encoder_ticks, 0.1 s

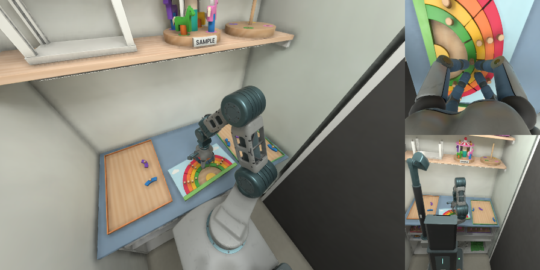R joints 63 -77 20 133 0 27 46, 414 -80 63, 1 0 -100, 85 -53 1, 23, tips 0 -23 157, 20 0 157, 0 19 157, -20 0 157. Torso joints 575. Base. Camera 12 128 787, 62 -30 -73, -44 -90 0
2769,1170,2271,3559,2050,2357,2570,23,0,-23,157,20,0,157,0,19,157,-20,0,157,575,0,0,2048

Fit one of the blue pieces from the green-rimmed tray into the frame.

2793,1208,2276,3527,2048,2384,2410,25,0,-23,157,21,0,158,0,22,158,-21,0,158,575,0,0,2048
